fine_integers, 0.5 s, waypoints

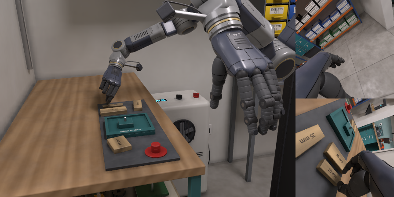R 496 -467 48, 45 -8 -89, 27 96 5, 10, tips 16 30 123, 16 66 124, 6 44 73, -10 40 65, -21 39 59. L 506 246 237, 0 0 -100, -14 -99 0, 96, tips 15 12 123, 21 -106 124, 4 -106 125, -13 -107 122, -28 -104 102. Base. Camera 831 571 421, -42 -85 -33, -89 46 -4
49582,-46714,4789,3836,26432,-219,971,1573,3001,12296,1608,6584,12402,628,4361,7259,-997,4029,6494,-2097,3907,5871,50589,24610,23727,-31336,2167,44,9600,1502,1197,12309,2112,-10564,12424,395,-10618,12530,-1257,-10691,12154,-2815,-10436,10223,0,0,0

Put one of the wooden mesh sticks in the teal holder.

49558,-46734,3282,3852,26434,-207,1869,1444,2320,12406,1482,7008,12489,624,4366,7399,-1054,4039,6569,-2149,3907,5907,50599,24602,23722,-31343,2169,50,9600,1501,1195,12310,2112,-10562,12425,395,-10616,12531,-1257,-10691,12154,-2815,-10435,10223,-4,-5,0
